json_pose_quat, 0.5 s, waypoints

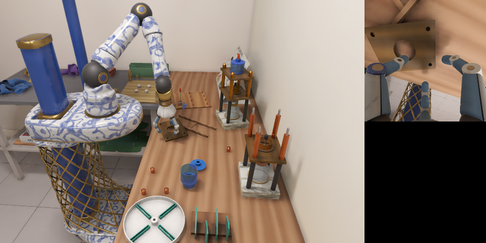R 353 63 61, 5 9 -100, -19 -98 -9, 78, tips 0 -47 147, 40 23 147, -40 23 147. Base. Camera 501 -983 762, -6 85 -53, 100 7 -1
{"arm": {"position": [0.353, 0.063, 0.061], "rotation": [0.046, -0.994, 0.099, -0.020], "gripper": 0.078, "thumb": [0.000, -0.047, 0.147], "index": [0.040, 0.023, 0.147], "middle": [-0.040, 0.023, 0.147]}, "base": [0.000, 0.000, 0.000]}

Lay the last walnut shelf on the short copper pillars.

{"arm": {"position": [0.354, 0.069, 0.020], "rotation": [0.045, -0.993, 0.103, -0.020], "index": [0.041, 0.023, 0.147]}}
